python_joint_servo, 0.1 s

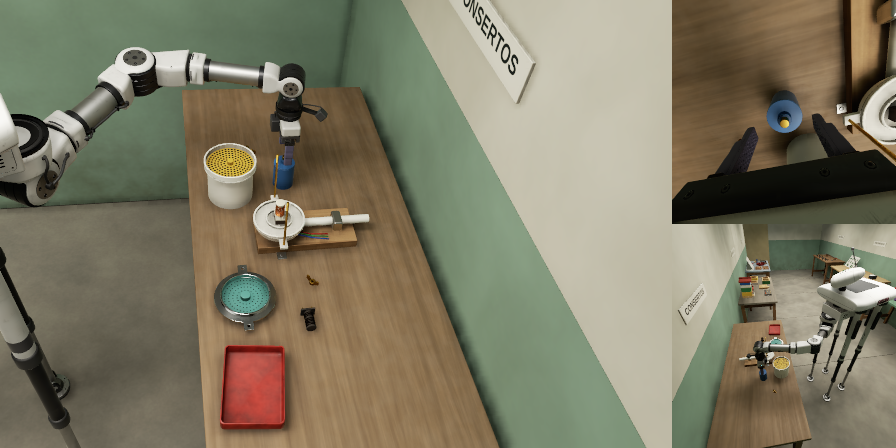R joints -36 99 94 70 80 89 -12, 868 10 122, 0 1 -100, -37 -93 -1, 76. Torso joints 609. Base. Camera 182 -1041 1200, 45 52 -73, 83 -54 13
arm.servo_j([-0.626, 1.734, 1.649, 1.223, 1.396, 1.556, -0.214])
arm.gripper.move(0.076)
torso.move(0.609)
base.move(0.000, 0.000, 0.000)

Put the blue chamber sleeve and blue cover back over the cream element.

arm.servo_j([-0.626, 1.729, 1.653, 1.224, 1.400, 1.550, -0.215])
